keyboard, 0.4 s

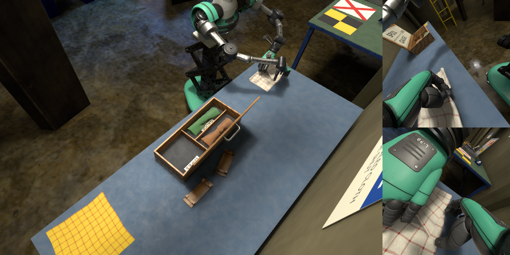R 641 1214 1286, -2 100 2, 72 0 69, 69, tips 15 5 125, 21 89 126, 4 88 126, -12 90 121, -27 87 110. L 532 1212 1369, -2 100 3, 70 -1 72, 0, tips 13 -58 117, 21 -51 122, 4 -65 124, -12 -60 121, -28 -62 109. Base. Camera 2069, 2 82 57, 100 -2 0

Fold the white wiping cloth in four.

R> d3 r10 s3 L> r24 index 0 1 0 ring 0 1 0 little 0 1 0
